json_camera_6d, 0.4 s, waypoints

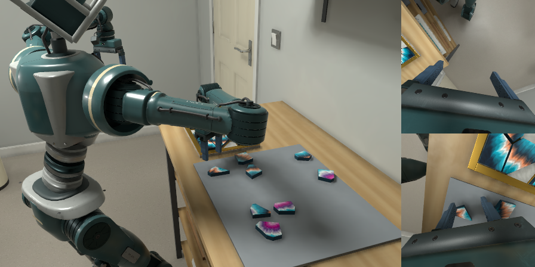R 38 64 1120, 4 89 45, 67 -36 65, 57. L -359 -259 1358, 5 89 45, -89 -17 43, 110. Base. Camera 619, -4 -89 -45
{"right": {"position": [0.038, 0.064, 1.120], "rotation": [-0.745, -0.274, 0.608, 0.666, -0.364, 0.651], "gripper": 0.057}, "left": {"position": [-0.359, -0.259, 1.358], "rotation": [-0.456, 0.419, -0.785, -0.889, -0.169, 0.425], "gripper": 0.110}, "base": [0.000, 0.000, 0.000]}

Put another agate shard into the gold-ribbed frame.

{"right": {"position": [0.047, 0.099, 1.079], "rotation": [-0.851, -0.206, 0.482, 0.523, -0.404, 0.750], "gripper": 0.057}, "left": {"position": [-0.359, -0.259, 1.358], "rotation": [-0.456, 0.419, -0.785, -0.889, -0.170, 0.425], "gripper": 0.110}, "base": [0.000, 0.000, 0.000]}
